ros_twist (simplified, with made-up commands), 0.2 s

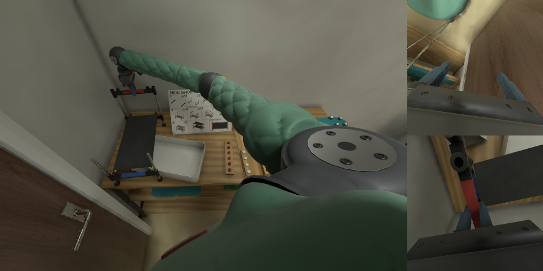R 1000 -219 1098, -1 -2 -100, -85 53 0, 18. L 155 299 696, 49 -6 -87, 21 98 5, 110. Base. Head -38 50. Camera 120 -47 1652, 50 -40 -77, -62 -79 0

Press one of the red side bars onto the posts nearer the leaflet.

right_twist: {linear: {x: -0.001, y: -0.002, z: -0.001}, angular: {x: 0.00, y: 0.00, z: 0.00}}
right_gripper: {position: 0.000}
left_twist: {linear: {x: 0.000, y: 0.000, z: 0.000}, angular: {x: 0.00, y: 0.00, z: 0.00}}
left_gripper: {position: 0.110}
cmd_vel: {linear: {x: 0.000, y: 0.000}, angular: {z: 0.00}}
head: {pan: 0.00, tilt: 0.00}
